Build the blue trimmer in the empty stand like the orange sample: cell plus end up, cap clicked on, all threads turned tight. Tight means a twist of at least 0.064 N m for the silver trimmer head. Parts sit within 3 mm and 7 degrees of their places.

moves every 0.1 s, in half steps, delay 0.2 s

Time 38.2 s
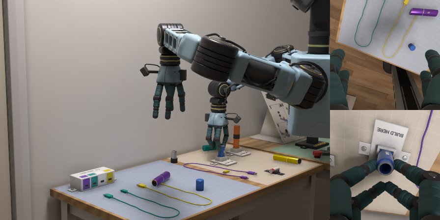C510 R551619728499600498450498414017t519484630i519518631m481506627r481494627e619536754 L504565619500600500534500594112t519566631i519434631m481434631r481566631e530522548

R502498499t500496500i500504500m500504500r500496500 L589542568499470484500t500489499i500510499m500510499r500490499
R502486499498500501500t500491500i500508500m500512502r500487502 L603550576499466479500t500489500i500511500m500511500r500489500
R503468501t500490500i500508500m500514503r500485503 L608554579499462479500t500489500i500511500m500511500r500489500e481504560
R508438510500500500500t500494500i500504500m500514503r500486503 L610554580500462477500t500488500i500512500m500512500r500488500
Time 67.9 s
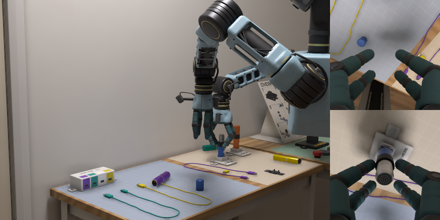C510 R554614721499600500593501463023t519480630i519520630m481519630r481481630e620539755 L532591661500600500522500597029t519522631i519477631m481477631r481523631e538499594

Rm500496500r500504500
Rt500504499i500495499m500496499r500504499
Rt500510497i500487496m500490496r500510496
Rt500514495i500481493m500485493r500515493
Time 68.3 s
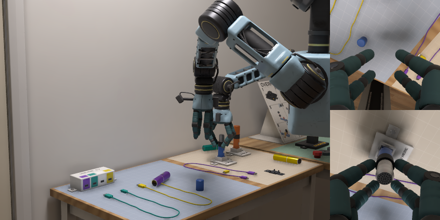C510 R553614721499600500593501463025t519479631i519521631m481515631r481484631e620539755 L532591661500600500522500597029t519522631i519477631m481477631r481523631e538499594

Rt500512496i500481493m500486494
Ri500481493r500509496
R501498497500504500500t500514496i500477491m500491496r500509496
R498498501500522500500t500519492i500469485m500483491r500517491
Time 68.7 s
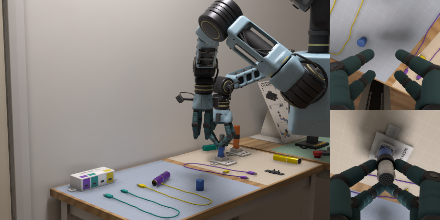C510 R553614721499600500593501463020t519483630i519519631m481506627r481494627e620539755 L532591661500600500522500597029t519522631i519477631m481477631r481523631e538499594

R494498502500542500500t500520491i500468484m500482490r500518490
R492498503500556500500t500521490i500467483m500481489r500519489
R494498502500558500500
R495500504500552500500
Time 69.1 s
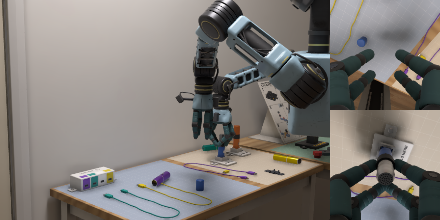C510 R552614721499600500583501444019t519483630i519518631m481505627r481495627e619540755 L532591661500600500522500597029t519522631i519477631m481477631r481523631e538499594

R497498503500544500500
R497498503500538500500
R498498501500534500500
R498498501500534500500
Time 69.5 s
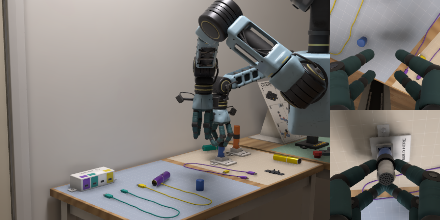C510 R552614723500600500562500422019t519483630i519519631m481505627r481495627e619540755 L532591661500600500522500597029t519522631i519477631m481477631r481523631e538499594

R499498503500534500500e496494499 Le500502500
R499498503500536500500
R499498503500536500500
R499498503502536499500
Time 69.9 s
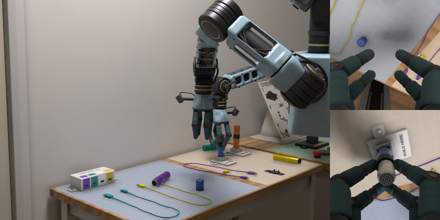C510 R551614723500600500544500410019t519484630i519519631m481505627r481495627e618539755 L532591661500600500522500597029t519522631i519477631m481477631r481523631e538499593

R499498503502534499500
R499498503500534500500
R499498503500534500500
R501498502500528500500
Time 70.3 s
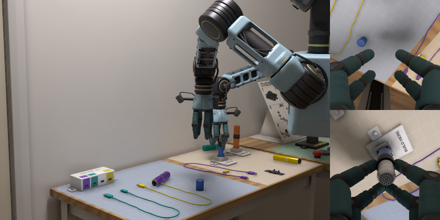C510 R551614724500600500523500403019t518484630i519519631m481505627r481495627e618540755 L532591661500600500522500597029t519522631i519477631m481477631r481523631e538499594

R503498501500520500500
R501498497500500500500
hold
hold
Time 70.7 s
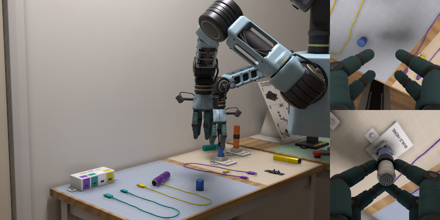C510 R550614725500600500511500401019t518484630i519519631m481505627r481495627e618540755 L532591661500600500522500597029t519522631i519477631m481477631r481523631e538499594

hold
hold
Rt500518492i500470485m500483490r500517490 L479500476
Rt500508497i500486495m500492496r500508496 L454500453
Rt500499500i500501500m500501500r500499500 L428498426
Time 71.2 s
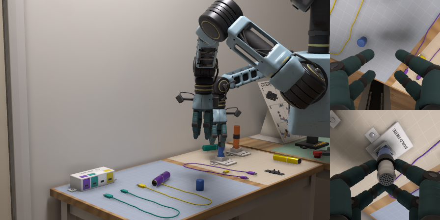C510 R550614725500600500514500401019t518484630i519519631m481505627r481495627e618540755 L532591661500600500522500597029t519522631i519477631m481477631r481523631e538499593

R501496496t500497500i500503500m500503500r500497500 L410498411e461536408
R501484497t500496500i500504500m500504500r500496500 L397498400e451562390
R501466496500498500500t500492500i500508500m500513502r500487502 L391500394e459570389
R499436490500494500500t500492500m500515503r500485503 L390500390e474566401
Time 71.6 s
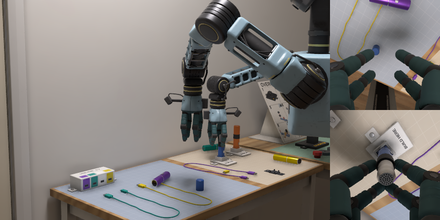C510 R551614725500600500513500401024t518481630i519521631m481507627r481492627e618540755 L518591648500600501522499597029t519522631i519477631m481477631r481523631e531504577

R496416476500486500500t500499501i500499500m500510503r500490503 L392500391e488554417
R486434435502460499500t500503501m500505502r500495502 L396500396e492554429
R475468392502434499500m500502501r500498501 L403500403498500501500
R467500361502416499500t500502500r500499501 L419500418
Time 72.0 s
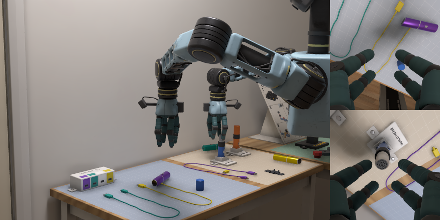C510 R550602722500600500519500402035t518475631i519526631m481520630r481480630e617536754 L498591629500600501522499597029t519522631i519477631m481477631r481523631e528515559

R463516352499410498500r500499501 L439500441
R465524351497408499500m500501501e380502440 L465498468
R466526353498406501500e385506430
R468526352498406501500e388506416
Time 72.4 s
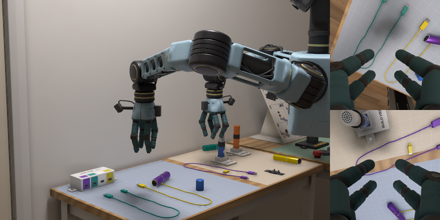C510 R543602698501600501566501424028t518478631i519522631m481521631r481478631e596535746 L484591615501600501522499597029t519522631i519477631m481477631r481523631e528519554

R465526351498408501500
R465526351498408501500
R464526354498410501500
R469530363497414503500
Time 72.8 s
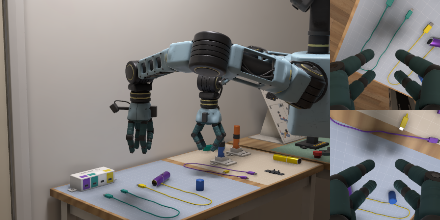C510 R537607671501600501596500474028t518478631i519522631m481522631r481478631e577537729 L483591614500600500522500597029t519522631i519477631m481477631r481523631e528519554

R472534378497424503500
R481540414497446503500
R489540449499466503500
R495528479499484503500
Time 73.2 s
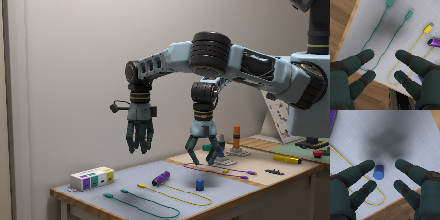C510 R531613647501600501597499525028t518478631i519522631m481522632r481478631e566542710 L483591614500600500522500597029t519522631i519477631m481477631r481523631e528519554

R500514494
hold
hold
hold
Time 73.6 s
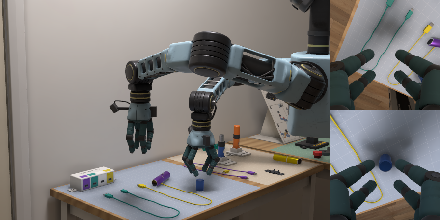C510 R529617642500600501594500535028t518478631i519522631m481522632r481478631e565544707 L483591614500600500522500597029t519522631i519477631m481477631r481523631e528519554

hold
hold
R503500503 L503498503
hold
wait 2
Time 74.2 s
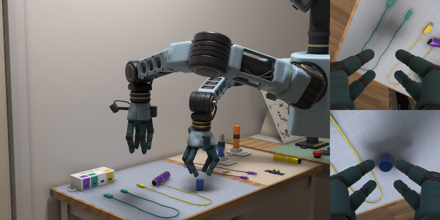C510 R529617642500600501594500535028t518478631i519522631m481522632r481478631e565544708 L483591614500600500522500597029t519522631i519477631m481477631r481523631e528519554

R501516502t500506500i500494500m500494500r500505500
R501534504499500498500t500511500i500489500
R501546504t500505500i500495500m500494500r500505500
R501542504t500506500i500495500m500494500r500505500
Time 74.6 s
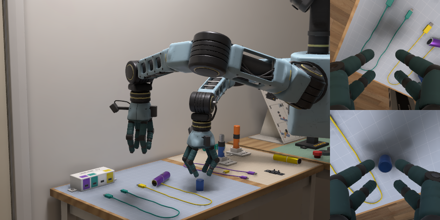C510 R529619643500600501594500535023t518480631i519520631m481520632r481480631e565546707 L483591614500600500522500597029t519522631i519477631m481477631r481523631e528519554

R503528503498500501500t500505500i500495500m500494500r500505500
Rm500494500r500505500
Rt500506500i500495500m500494500r500505500
Rt500506500i500495500m500494500r500505500
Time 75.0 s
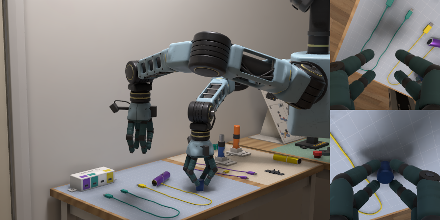C510 R529626643501600500594499535008t518489631i519513631m481513632r481486631e565549707 L483591614500600500522500597029t519522631i519477631m481477631r481523631e528519554

Rt500505500i500495500m500494500r500505500
Ri500495500r500505500 L503498501
Rr500505500
Rt500505498i500494497m500494497r500505498
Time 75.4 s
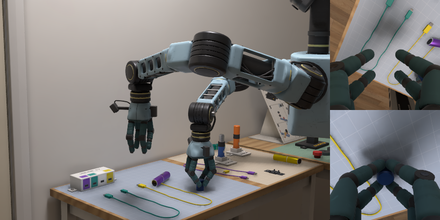C510 R529626643501600500594500535000t518494632i519508632m481507632r481491631e565549707 L483591614500600500522500597029t519522631i519477631m481477631r481523631e528519554

Rt500508497i500490495m500489495r500509496
Rt500510495i500486493m500486493r500512494
Rt500511494i500484492m500485492r500513493
R503494501t500510495i500485493m500486493
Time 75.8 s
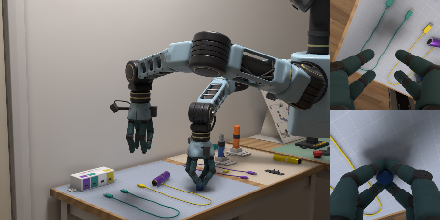C510 R529626643500600500594500535000t519495632i519507631m481504631r481494631e565549707 L483591614500600500522500597029t519522631i519477631m481477631r481523631e528519554

R503472503t500510495i500483492m500484492r500514493
R504448511t500511495i500482491m500484491r500515492
R515432543
R528432579
